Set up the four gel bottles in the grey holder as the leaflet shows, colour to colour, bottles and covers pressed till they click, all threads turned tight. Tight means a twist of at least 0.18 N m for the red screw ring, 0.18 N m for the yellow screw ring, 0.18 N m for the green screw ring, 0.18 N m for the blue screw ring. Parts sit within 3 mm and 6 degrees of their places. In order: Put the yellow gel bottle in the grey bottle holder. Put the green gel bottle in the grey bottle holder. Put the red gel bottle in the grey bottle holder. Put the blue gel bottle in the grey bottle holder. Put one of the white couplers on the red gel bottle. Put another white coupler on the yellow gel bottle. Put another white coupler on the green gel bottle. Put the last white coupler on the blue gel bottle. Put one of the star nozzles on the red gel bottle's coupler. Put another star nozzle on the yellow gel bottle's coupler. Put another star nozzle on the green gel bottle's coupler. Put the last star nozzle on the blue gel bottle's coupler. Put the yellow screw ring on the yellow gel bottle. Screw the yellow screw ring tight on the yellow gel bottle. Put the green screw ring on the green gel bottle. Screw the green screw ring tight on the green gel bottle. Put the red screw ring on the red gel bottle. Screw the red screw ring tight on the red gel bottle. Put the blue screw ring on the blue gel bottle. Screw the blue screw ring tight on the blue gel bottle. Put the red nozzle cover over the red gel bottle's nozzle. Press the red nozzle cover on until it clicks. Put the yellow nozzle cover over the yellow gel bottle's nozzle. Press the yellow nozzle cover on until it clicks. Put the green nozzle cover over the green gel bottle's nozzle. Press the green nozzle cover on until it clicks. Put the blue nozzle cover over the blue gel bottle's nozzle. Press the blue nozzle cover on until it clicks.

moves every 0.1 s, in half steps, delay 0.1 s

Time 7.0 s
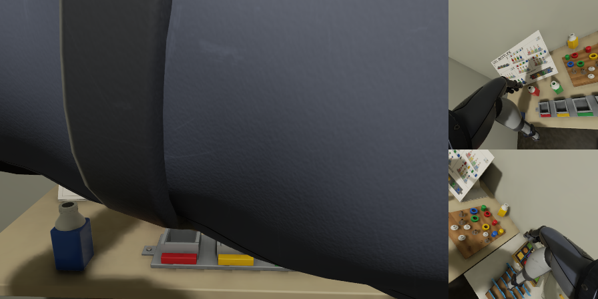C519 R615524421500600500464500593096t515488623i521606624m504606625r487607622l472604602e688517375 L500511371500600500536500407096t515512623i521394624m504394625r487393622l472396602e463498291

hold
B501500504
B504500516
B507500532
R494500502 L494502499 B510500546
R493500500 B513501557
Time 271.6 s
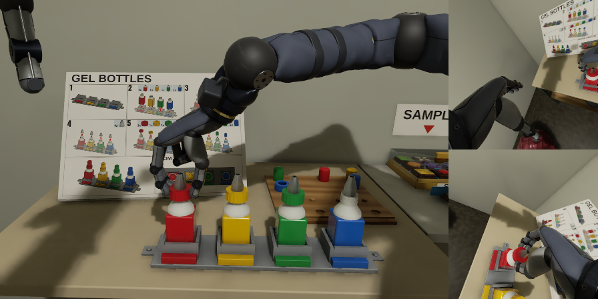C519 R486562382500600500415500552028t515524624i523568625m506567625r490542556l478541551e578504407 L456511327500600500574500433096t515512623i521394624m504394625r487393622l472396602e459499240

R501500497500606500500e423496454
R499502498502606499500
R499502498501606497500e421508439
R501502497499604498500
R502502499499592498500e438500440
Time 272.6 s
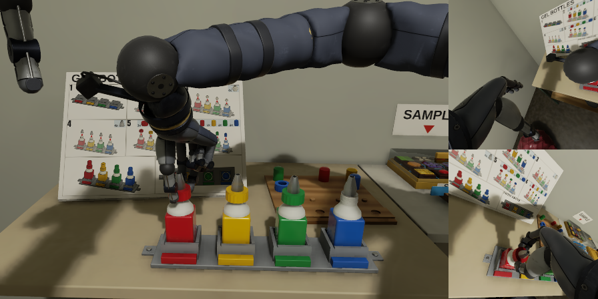C519 R486562382499600500532500595028t515524624i523568625m506567625r490543556l478542551e552502386 L456511327500600500574500433096t515512623i521394624m504394625r487393622l472396602e459498240

Rt501507499i500496499m500497499
Rt500499500i500501500m500501500
R499500498500494500500t500498500i500502500m500502500
R500500500500474500500t500497500i500503500m500503500
R501500502500452500500t500497500i500504500m500504500
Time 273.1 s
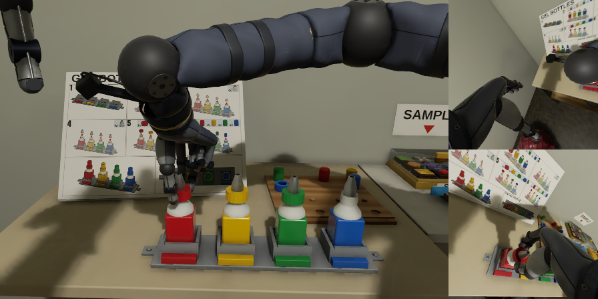C519 R485562382500600500524500597033t515522624i524571626m506570625r490543556l478542551e553501387 L456511327500600500574500433096t515512623i521394624m504394625r487393622l472396602e459499239

R501500502500426500500t500496500i500505500m500505500r500499502l500499501e545480545
R500498500500408500500m500504500r500498506l501498505
R503498501500400500500m500503500r500499504l501497505e571482559
R503500501500398500500r501497504l500499504
R502500499498396501500r501498504l500500503e577498553
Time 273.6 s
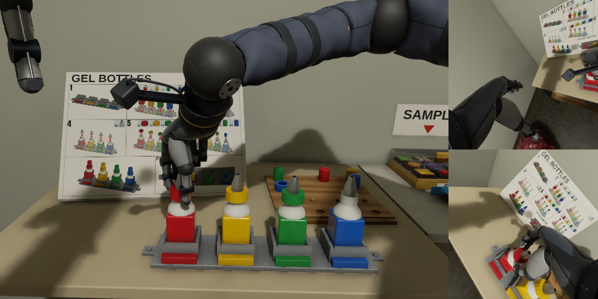C519 R486562382500600501444500583042t515518624i524576626m506576625r490541561l478539556e569497401 L456511327500600500574500433096t515512623i521394624m504394625r487393622l472396602e459499240

R502500499498398501500
R501500502500404500500r500500502
R501500502500410500500r499501502l501499502e548502524
R499500503498418501500
R499498503498424501500
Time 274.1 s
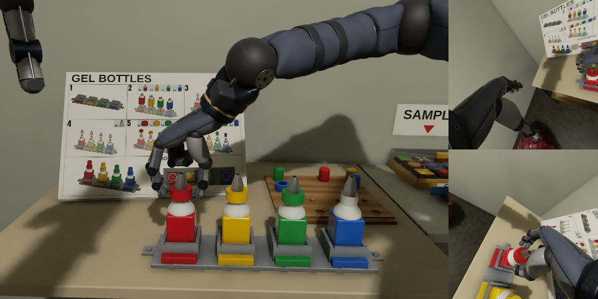C519 R486562382500600501400500509043t515518624i524576626m506576625r490540565l479539559e584499409 L456511327500600500574500433096t515512623i521394624m504394625r487393622l472396602e459499240

R498500501498428501500r500500501
R499500503498428501500
R498500501500426500500e487568499
R500500500500424500500e474584488
R501502502500418500500
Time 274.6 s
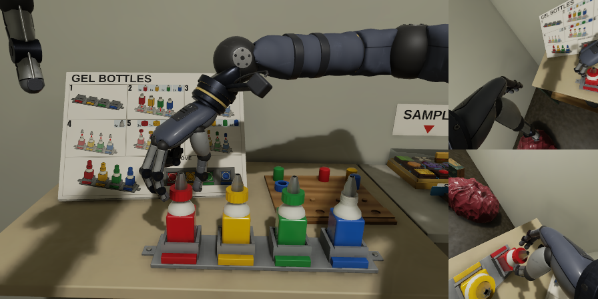C519 R486561382500600500417500444043t515518624i524576626m506576625r490540566l479539559e582514409 L456511327500600500574500433096t515512623i521394624m504394625r487393622l472396602e459499240

R501502502500410500500
R499502498500414500500
R499498498501430502500
R500500500501458502500
hold
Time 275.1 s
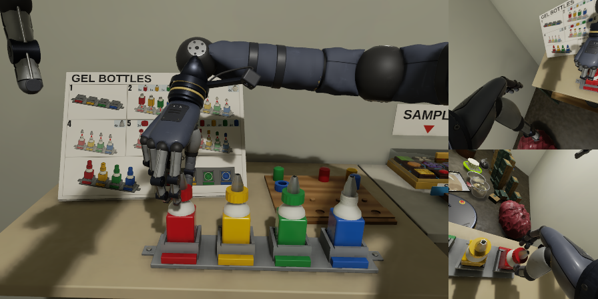C519 R486562382500600500469499405043t515518624i524576626m506576625r490540566l479539559e568518400 L456511327500600500574500433096t515512623i521394624m504394625r487393622l472396602e459498239

hold
R500498500502500499500
hold
Rt500503500i500497500m500498500
Rt500505500i500495500m500496500
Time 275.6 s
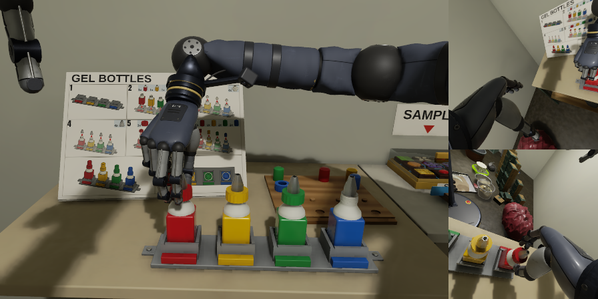C519 R486562382500600500471500404042t515518624i524575626m506575625r490540566l479539559e567518400 L456511327500600500574500433096t515512623i521394624m504394625r487393622l472396602e459498239

Rt500505500i500495500m500496500
Rt500505500i500494500m500496500
R500500500500498500500t500504500i500494500m500496500
Rt500499500i500499500m500496500
Rm500496501
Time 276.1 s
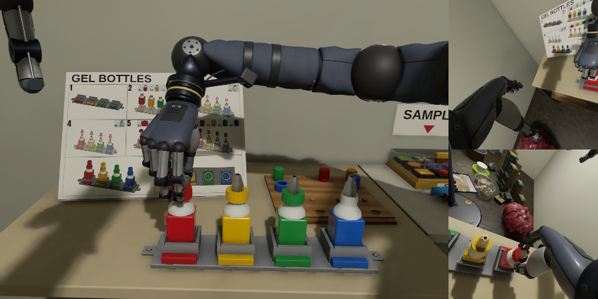C519 R486562382500600500471500404031t515522625i524569626m506569625r490540566l479539559e567518400 L456511327500600500574500433096t515512623i521394624m504394625r487393622l472396602e459498239

Rm500496500
Rt501505499i500497499m500499499
R501502502500498500500t502518496i499490498m500494497r500501498l500501498
R501500502500500500500t502523494i499489497m500492496r500500497l501500497
R502500499500522500500t502522494i498488497m500491497r500500497l501500497
